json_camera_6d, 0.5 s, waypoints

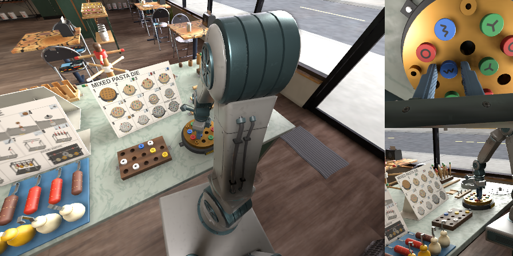R 39 29 703, 0 64 77, 33 -72 61, 34. Camera 627, 0 -64 -77
{"arm": {"position": [0.039, 0.029, 0.703], "rotation": [-0.945, -0.254, 0.207, 0.328, -0.724, 0.606], "gripper": 0.034}}

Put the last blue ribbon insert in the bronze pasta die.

{"arm": {"position": [0.026, 0.016, 0.683], "rotation": [-0.944, -0.255, 0.208, 0.329, -0.724, 0.607], "gripper": 0.034}}
